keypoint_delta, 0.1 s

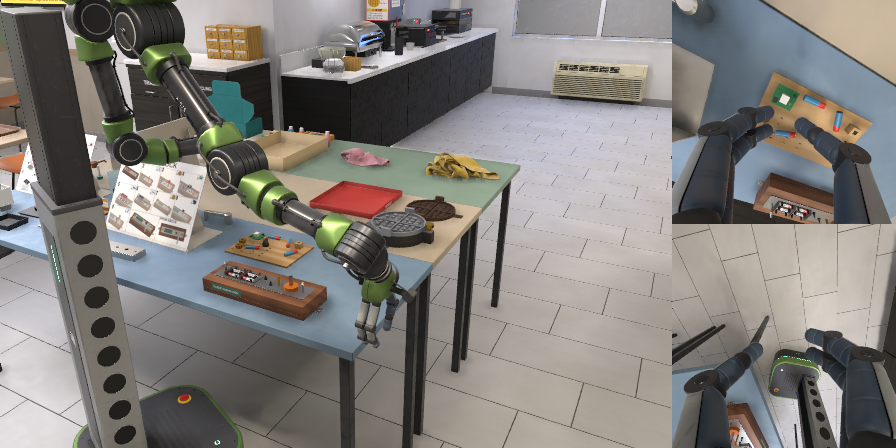R 77 701 1040, 0 100 0, -58 0 -82, 46, tips 0 -32 145, 12 31 147, -12 31 147. L -300 761 1935, -1 100 0, 99 1 -14, 23, tips 0 21 146, 12 -19 147, -12 -19 147. Base. Camera 902, -1 40 92, 100 2 0

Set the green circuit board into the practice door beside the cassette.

R500500501503500503498500496t500501500i500499500m500500500 L501551486506501500497501501t500500500i500500500m500500500 B500500500
